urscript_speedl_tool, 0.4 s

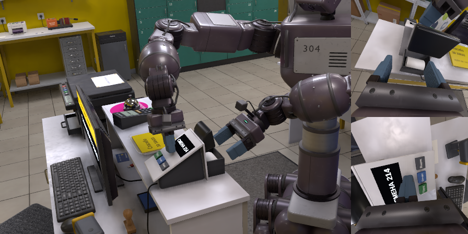R -55 486 965, 9 97 -24, -95 1 -30, 0. L 104 502 983, -85 47 -25, -33 -10 94, 75. Camera 585, -3 38 93, 100 8 0

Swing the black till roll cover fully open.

speedl(in_tool([0.000, 0.000, 0.000, 0.00, 0.00, 0.00]), a=5) # right
rq_move(255) # right
speedl(in_tool([-0.005, -0.016, 0.084, -0.03, 0.28, -0.06]), a=5) # left
rq_move(52) # left
